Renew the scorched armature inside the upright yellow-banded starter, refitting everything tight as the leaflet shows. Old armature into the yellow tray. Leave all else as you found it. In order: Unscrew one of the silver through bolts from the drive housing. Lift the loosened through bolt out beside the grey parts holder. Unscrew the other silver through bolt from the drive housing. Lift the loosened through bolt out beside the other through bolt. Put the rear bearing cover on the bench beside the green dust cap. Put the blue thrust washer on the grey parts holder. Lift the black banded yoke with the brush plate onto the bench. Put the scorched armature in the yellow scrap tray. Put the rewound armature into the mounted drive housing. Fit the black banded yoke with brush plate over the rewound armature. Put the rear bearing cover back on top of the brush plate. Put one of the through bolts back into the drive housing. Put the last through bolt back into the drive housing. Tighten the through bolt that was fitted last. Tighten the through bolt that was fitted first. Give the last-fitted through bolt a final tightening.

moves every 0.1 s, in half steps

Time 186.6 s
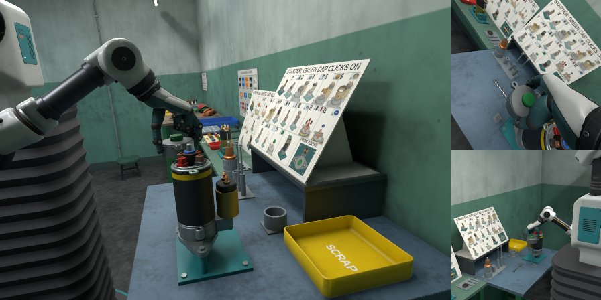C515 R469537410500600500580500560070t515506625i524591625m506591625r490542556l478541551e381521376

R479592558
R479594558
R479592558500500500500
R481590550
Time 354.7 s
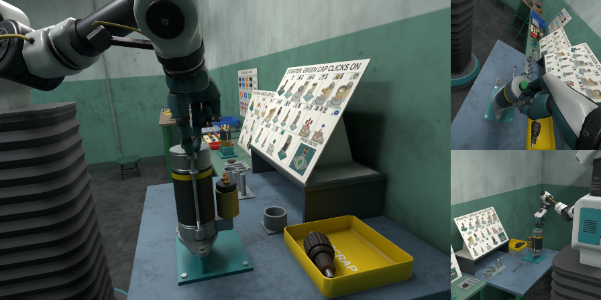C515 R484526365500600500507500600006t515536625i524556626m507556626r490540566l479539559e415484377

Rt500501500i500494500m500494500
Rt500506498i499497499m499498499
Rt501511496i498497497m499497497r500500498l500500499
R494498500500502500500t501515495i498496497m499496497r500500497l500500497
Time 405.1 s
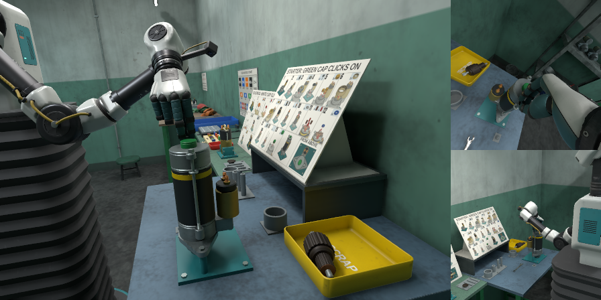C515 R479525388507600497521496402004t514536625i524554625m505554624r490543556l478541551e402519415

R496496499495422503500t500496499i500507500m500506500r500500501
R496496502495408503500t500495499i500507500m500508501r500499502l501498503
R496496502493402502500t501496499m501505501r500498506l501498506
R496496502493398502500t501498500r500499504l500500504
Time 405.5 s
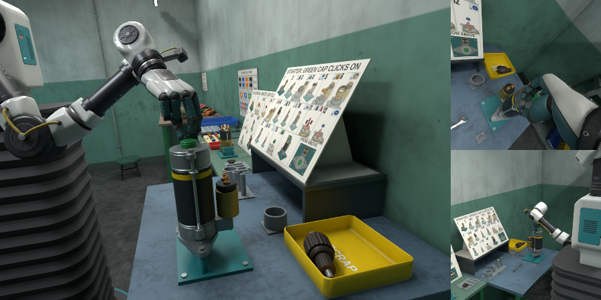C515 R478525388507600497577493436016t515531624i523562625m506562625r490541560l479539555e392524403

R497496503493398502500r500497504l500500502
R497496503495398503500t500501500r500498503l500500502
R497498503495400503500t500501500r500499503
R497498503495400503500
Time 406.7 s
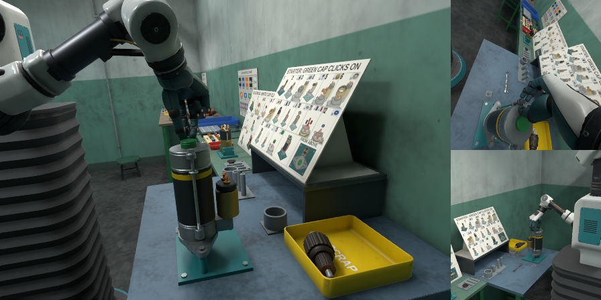C515 R479525388507600497513502599016t515531624i523562625m506562625r490540566l479539559e398501370

R497498503496438502500
R497500503497460503500
R496500502499480502500
hold
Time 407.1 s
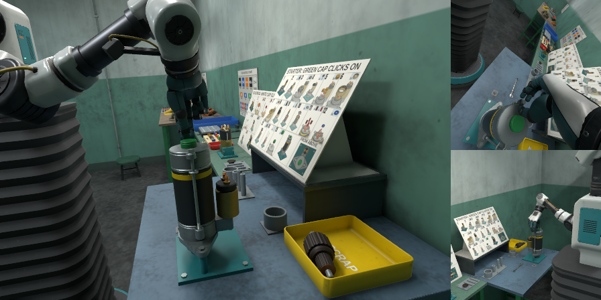C515 R479526388507600498488503599016t515531624i523562625m506562625r490540566l479539559e407498378

hold
hold
Rt500503500i500496500m500497500
Rt500504500i500495500m500495500
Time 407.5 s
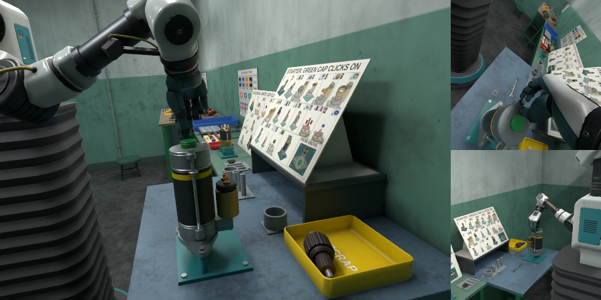C515 R479526388507600498488503599013t515533624i524560626m506561625r490540566l479539559e407498378

Rt500504500i500495500m500495500
Rt500504500i500495500m500495500
Rt500504500i500500499m500500499
Rt500504500i500501499m500501499
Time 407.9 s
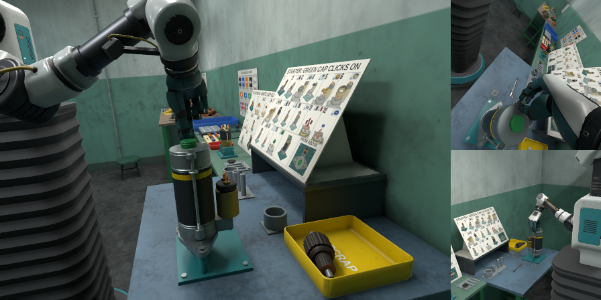C515 R479526388507600498488503599005t515537624i524557625m506557625r490540566l479539559e407498378

Rt500501499i500497499m500498499
Rt500504498i499494499m500495499r500500499l500501499
R497496503500502500500t501505498i499493499m500494499r500500497l501500497
R496496502500522500500t501506498l501500497
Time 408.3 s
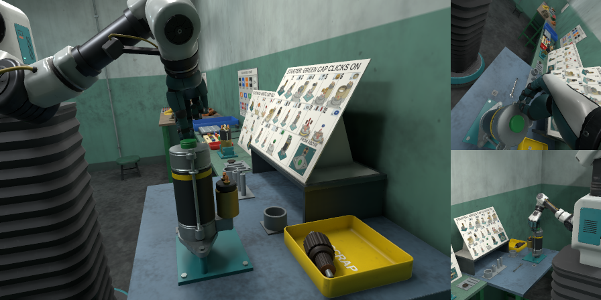C515 R479526388507600498490503599002t515537624i524555625m506554625r490540564l479539558e407498378

R497498500501548498500t501507498r500500497l501500497
R496498499504576498500t500508498r500500497l500500497
R496498499505596497500t501509497i499495498r500500497
R496498502508602497500t501510497i498494498m500496498r500500497l500500498
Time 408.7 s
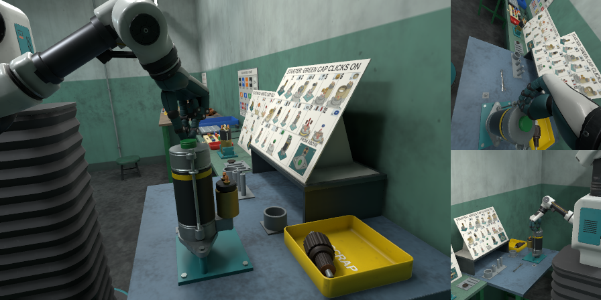C515 R478526388506600496546500589001t515539624i524555625m506555625r490540560l479539554e394501367

R496498502508598497500t501509497r500501497l500501498
R497500503507596495500i498493498m499495498
R499500504505596497500r500501498l500501498
R499498504505598497500r500501498
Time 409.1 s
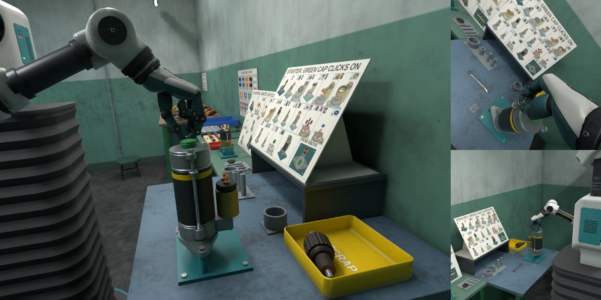C515 R478526388506600497592495539000t515539624i524555626m506554625r490541558l478540552e381505361

R500500503505600497500
R500500503505602497500
R502498501505602497500r499501499l500501499
R500498500505604497500
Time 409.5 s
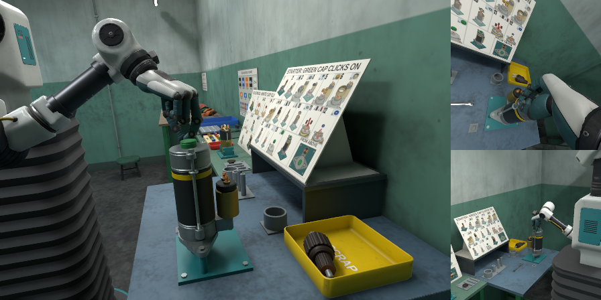C515 R478526388507600498594493467000t515538624i524554626m505553624r490542556l478541551e384521383

R500498500504604498500
R500498500506606500500t501511496m501498499r500501500
R500498500506606500500
R499498502504602498500
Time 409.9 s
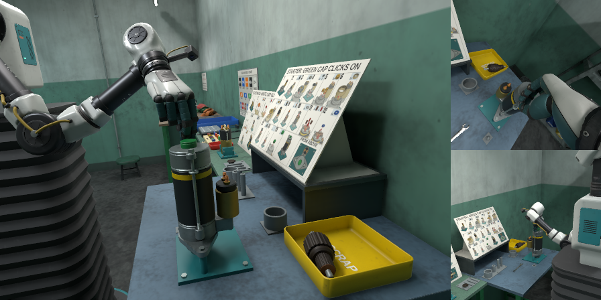C515 R478526388507600498553495415000t515537624i524554626m506552624r490543556l478542550e395523408

R499498502503588500500t501511497m500500501
R499498502503568500500
R499498502501536498500
R499498502500512500500t501512496
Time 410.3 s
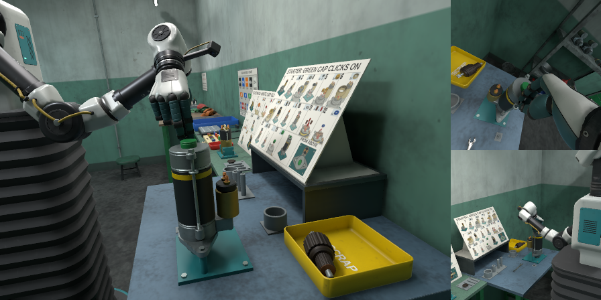C515 R478526388507600497507496400000t515537624i524553626m506552624r490543556l478542550e403518416

hold
hold
R500496500500498500500t500508497i499497498
R499494502500492500500t500502500i500499500
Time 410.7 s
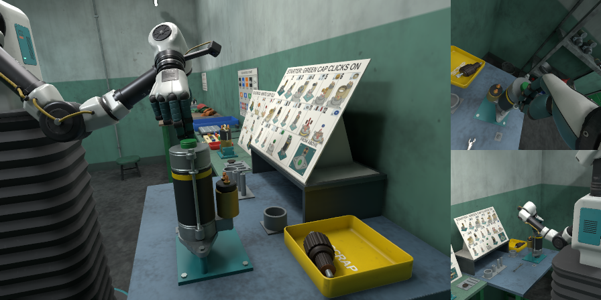C515 R478525388506600497507497400001t515537624i524554625m506552624r490543556l478542550e404518416

R499494502499470502500t500498500i500501500m500502500
R499494502496446502500t500496500i500503500m500504500
R497494500494422500500t500494500i500508500m500508500r500500501l500500501
R496496502494406500500t500494500i500508500m500509500r500498503l501498503
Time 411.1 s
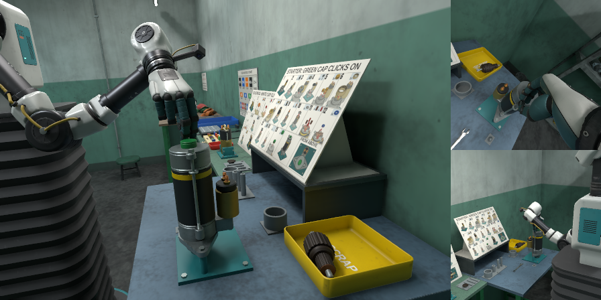C515 R479525388506600497542495409009t515533624i524557625m506556624r490543556l478542551e398522411

R496496502493402502500t500498500i500505500r500497504l500499504
R496496502493400502500m500503501r500500505l501498504
R497498500495398503500r500499503l501499505
R497498500495398503500r500500502
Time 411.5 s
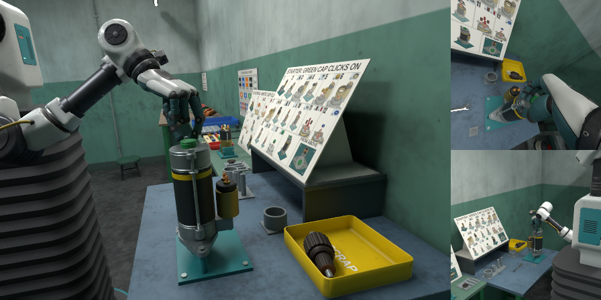C515 R478525388506600497595493469017t515531624i524562625m506563625r490541562l479539557e386523390

R497496503495400503500r500500502l500500503
R496496505495400503500r500500502
R497496503495400503500r500500502
R499496502497404503500r500500502
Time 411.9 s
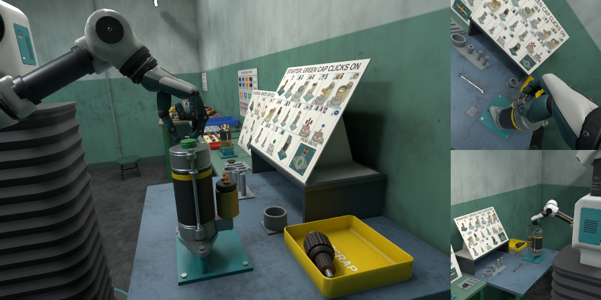C515 R478525388506600496591496540017t515531624i524562625m506563625r490541564l478539559e380508364

R502496501497406503500r500500502
R503496500497406503500
R503496500495404503500
R502496501495402503500
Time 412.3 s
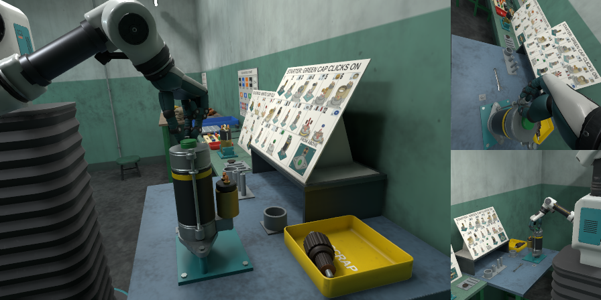C515 R478525388507600497545500589017t515531624i524562625m506563625r490541566l478539559e389501363

R500496503495408503500
R499496502495416503500
R497498503496440502500
R497500503499462502500
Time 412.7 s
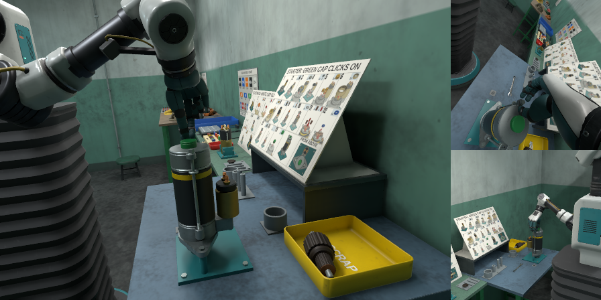C515 R479526388507600498493503600017t515531624i524562625m506563625r490541566l478539559e405499376

R494500500499480502500
hold
hold
hold
Rt500504500i500496500m500496500
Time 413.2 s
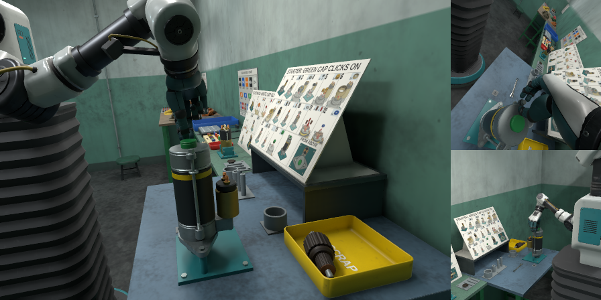C515 R478526388507600498488503599016t515531624i524562625m506563625r490541566l478539559e407498378

Rt500505500i500495500m500495500
Rt500505500i500494500m500495500
Rt500505500i500494500m500495500
Rt500505500i500494500m500495500
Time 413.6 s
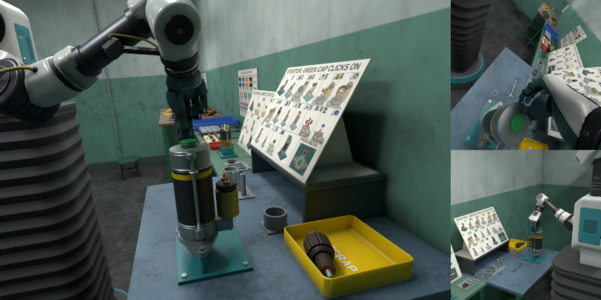C515 R479526388507600498488503599006t515536625i524556626m506557626r490541566l478539559e407498378

Rt500505500i499499500m500500499
Rt500504499i499497499m500498499
Rt501508497i499496498m500496498r500500498l501500499
R499498502500502500500t501511495i498493497m500494497r500500497l501500497
R499498502500522500500m500494497r500500497
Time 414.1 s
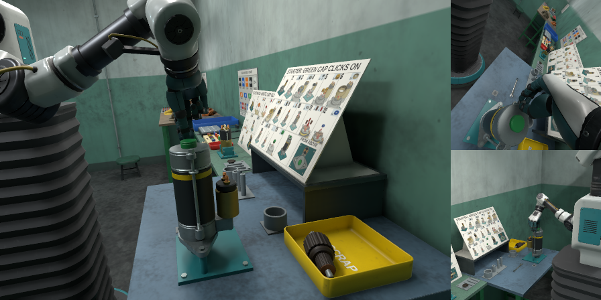C515 R479526388507600498488503599001t515538624i524554625m506555625r490541564l479539558e407498378

R496498502501550498500t501512496i498494498r500500497l501500497
R497498500503576497500m500496499r500500497
R497498500505594497500r500500497l500501498
R497498500508602497500t501511496r500500497l500500498
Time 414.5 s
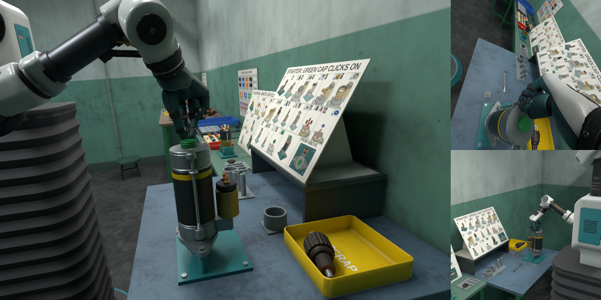C515 R478526388506600496537501593000t515539624i524554626m506554625r490540561l479539555e394501367

R497500503507600495500
R497500503507598495500r500501497l500501498
R499500504507596495500
R500500503505596497500
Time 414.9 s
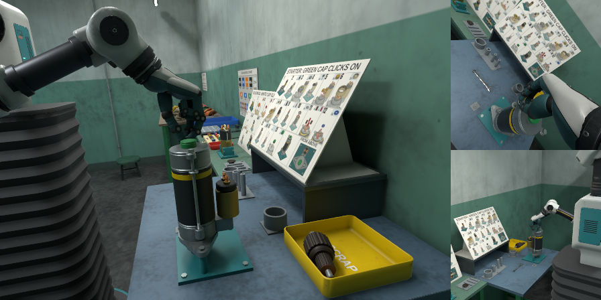C515 R478526388507600497584496554000t515539624i524554626m506554625r490541558l479540552e381505361

R500500503507600498500i498492497r499501499l500501499
R500498503507604498500
R502498501505602497500
R502500501505602497500r500501499
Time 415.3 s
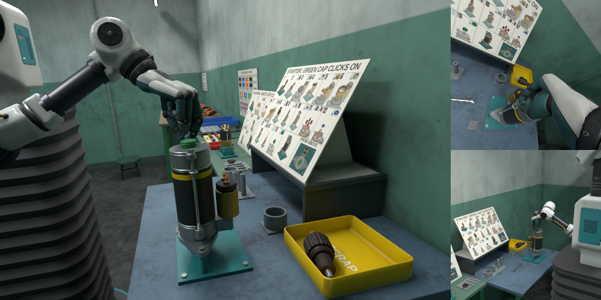C515 R478526388507600498597493476000t515538624i524553626m506553624r490542557l478541551e384521382

R500498500504604498500
R500498500506606500500
R500498500506610500500
R499498502504604498500
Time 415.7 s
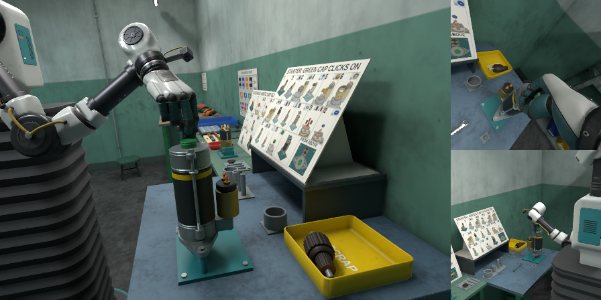C515 R478526388507600498554495416000t515537624i523553625m506552624r490543556l478541551e395523408

R499498502504590498500i499494498m500499500
R499498502503568497500
R497498500501538498500
hold
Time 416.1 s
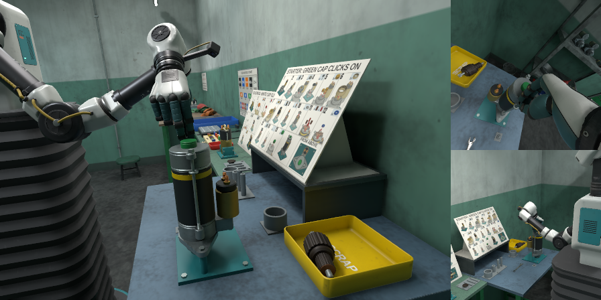C515 R479526388507600497508497400000t515538624i524552625m506553624r490543556l478541551e403518416

hold
R499496502t501511497i499496498
R499492502500494500500t500505499i499498499m500499500
R499492502497470500500t500499500i500501500m500501500
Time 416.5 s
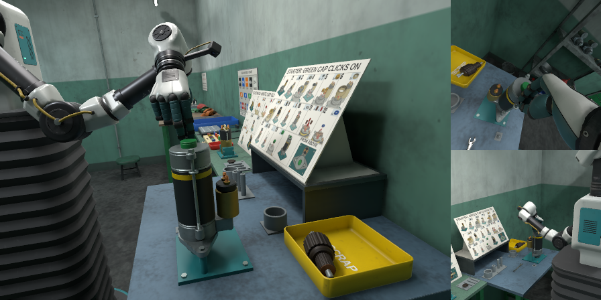C515 R479526389506600498509497400000t515538625i524553625m506553624r490543556l478541551e404518416

R497494500496444502500t500497500i500502500m500502500
R497494500494422500500t500496500i500504500m500505500
R497494500494408500500t500494499i501510500m500508500r500498502l500499502
R496496502493400502500t500495499i500508500m500508500r500498506l501498505
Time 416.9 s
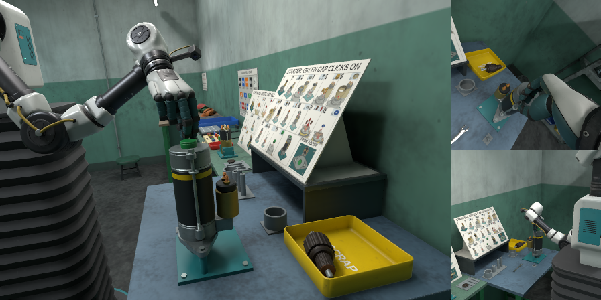C515 R479525388507600497557494418010t515533624i524558625m506558624r490542557l478541551e395523408

R496496502493400502500t500498500m500504501r500500505l500499504
R496496502495400503500t500501500i499501500r500500503
R497496503495400503500r500500502l500500502
R497496503495398503500t500501500r500500502
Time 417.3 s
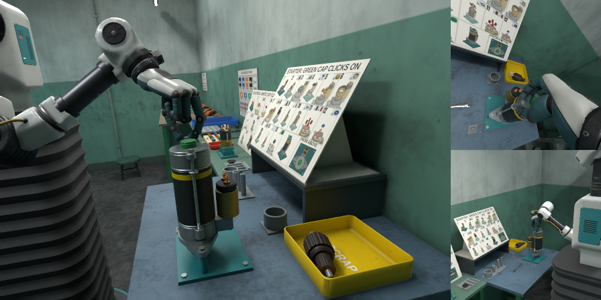C515 R478525388506600496597493477016t515531624i524563625m506562625r490541562l478540556e384521383

R497498503495398503500r500500502
R497496503496402502500r500500502l500500502
R499496502497404503500r500500502
R500496500496404505500
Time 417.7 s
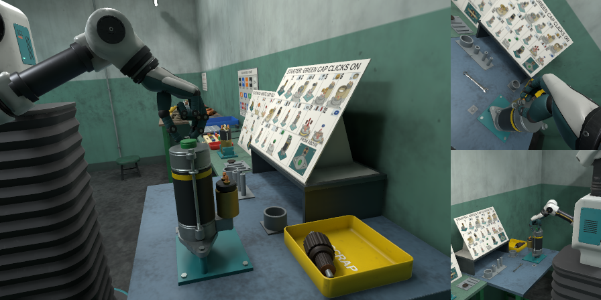C515 R478525388506600496588496548016t515531624i524563625m506562625r490541565l478540558e381505361

R502496501496406505500r500499501l501500501
R502496501496404502500r500499501
R502496501496402502500
R500496500495408503500
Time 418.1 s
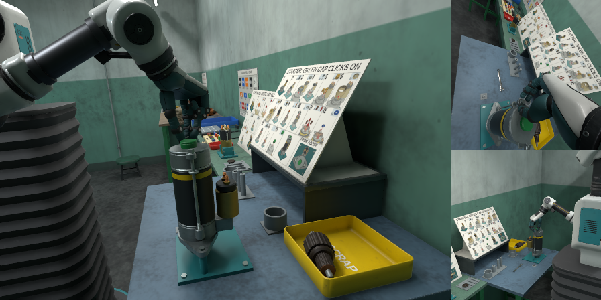C515 R478525388507600497536500593016t515531624i524563625m506562625r490540566l479540559e394501366

R499496502495418503500
R497498503496438502500
R497500503496460502500
R496500502497482503500
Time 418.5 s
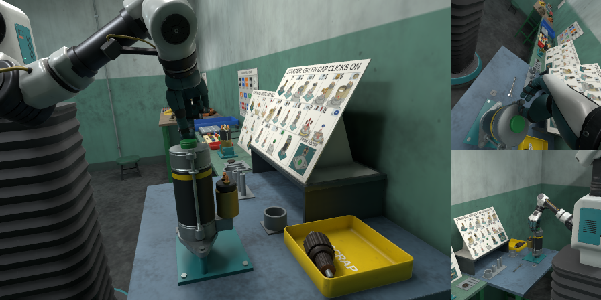C515 R479526388507600498491503599016t515531624i524563625m506562625r490540566l479540559e406499378

R496498502499494502500
hold
hold
Rt500503500i500497500m500497500
Rt500504500i500495500m500495500
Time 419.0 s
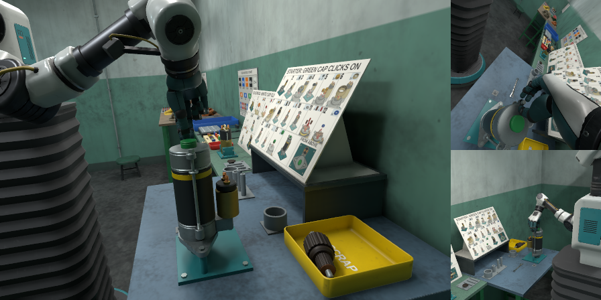C515 R479526388506600497488503599015t515532624i524562625m506562625r490540566l479540559e408498379

Rt500504500i500495500m500495500
Rt500504500i500495500m500495500
Rt500504500i500495500m500495500
Rt500504500m500495500
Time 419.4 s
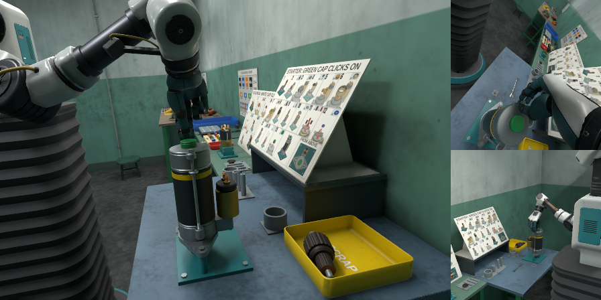C515 R479526388506600497488503599004t515536624i524556626m506555626r490540566l479540559e408498379

Rt500501499i500498499m500499499
Rt501505498i499497498m500498498r500500499
R497498500500502500500t501508497i499496498m500497498r500500497l500500497
R497498500501522498500
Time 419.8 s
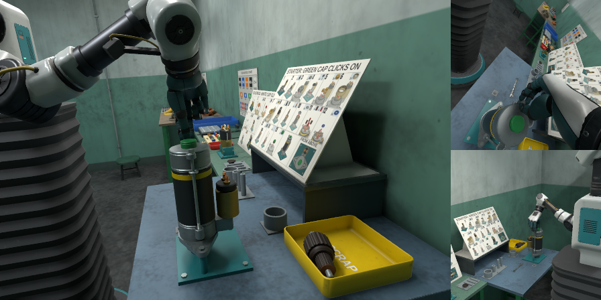C515 R479526388506600497488503599002t515537624i524555625m506554625r490540565l479540558e407498379

R496498502503548497500r500500497
R494498500504576498500t500508498r500500497l501501498
R494498500507596498500t501509498i498496499l501501498
R496498502508602497500t501510497i498495498m500496498r500500497l501501498
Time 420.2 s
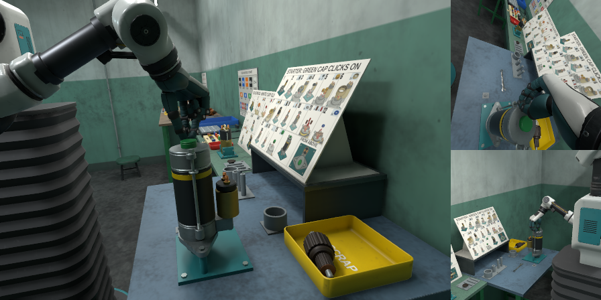C515 R478526388506600497546500589001t515539624i524556625m506554625r490540561l479541555e394501367

R497498503507598495500t501509497l500500498
R499498504505596497500t501509497i499492498m500494498r500501497l500500498
R499498504505596497500l500500498
R499498504507596495500
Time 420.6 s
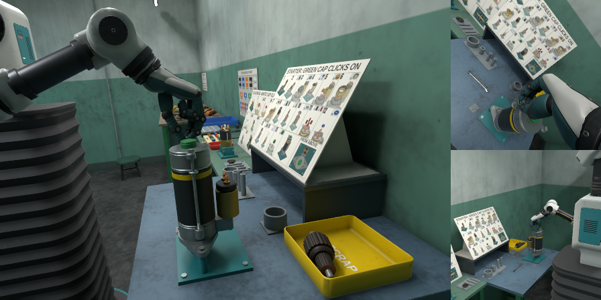C515 R478526388506600497592495538000t515539624i525554626m507553625r490541558l479541552e381505361

R499500504507600495500i498494498m499495498r500501498l500501498
R499500504505602497500
R500500503507604498500
R500500503507604498500t501510496m500497498r499502499
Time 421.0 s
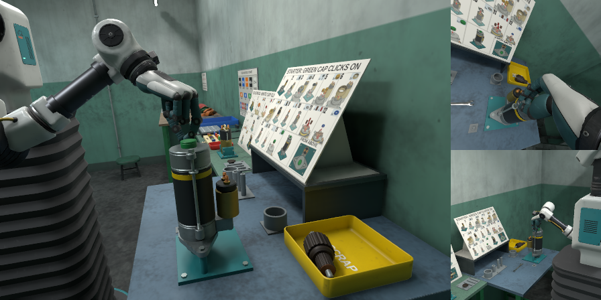C515 R478526388507600498593492465000t515538624i524554626m506552625r490542556l478542551e384521383

R500498503506606500500
R500498503506606500500
R500498503506606500500
R500498503506600500500
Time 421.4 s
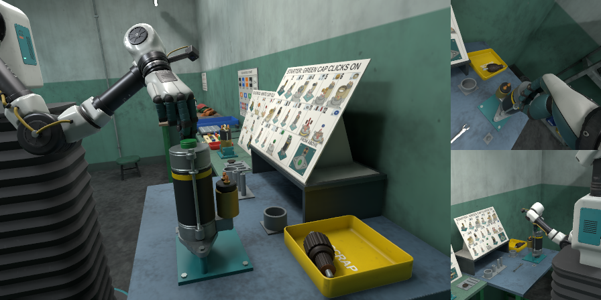C515 R478526388507600498544495410000t515538624i524554626m506552624r490543556l478542551e395523409

R500498503503586500500t501512496m500499500
R500498503503564500500
R499498502502532501500
R500498500500510500500
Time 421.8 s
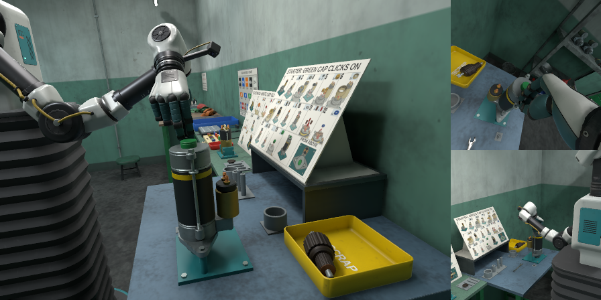C515 R478526388507600497507497400000t515538624i524554626m506552624r490543556l478542551e403518416

hold
hold
R499494502t501507498i499497498m501500500
R499492502500492503500t500501500i500499500m500499500
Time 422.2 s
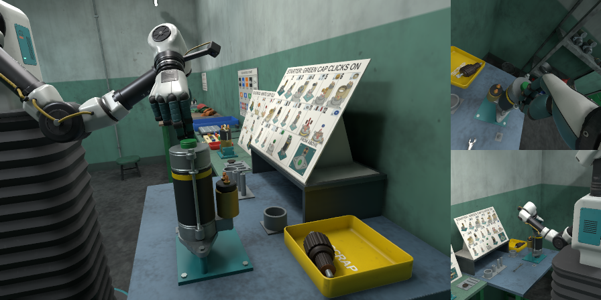C515 R478526389507600497507496400001t515537624i524554625m506552624r490543556l478542551e403518416

R499492502499470502500t500498500i500502500m500502500
R499492502496444502500t500496500i500504500m500504500
R496494502496422502500t500494500i501510500m500508500r500499501l500499501
R496494502495406503500t500494500i500507500m500509500r500499502
